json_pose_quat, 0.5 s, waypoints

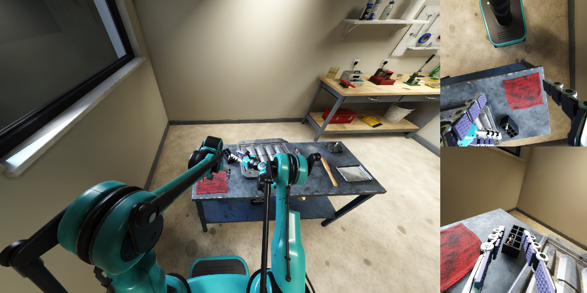R 755 -147 964, 77 53 -35, 57 -82 1, 40. L 480 6 1076, 0 0 -100, 0 100 0, 116. Camera 57 -5 1746, 71 -3 -71, -4 -100 0
{"right": {"position": [0.755, -0.147, 0.964], "rotation": [0.169, -0.783, -0.247, -0.545], "gripper": 0.040}, "left": {"position": [0.480, 0.006, 1.076], "rotation": [0.001, 0.000, -1.000, -0.001], "gripper": 0.116}}

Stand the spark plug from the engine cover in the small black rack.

{"done": true}
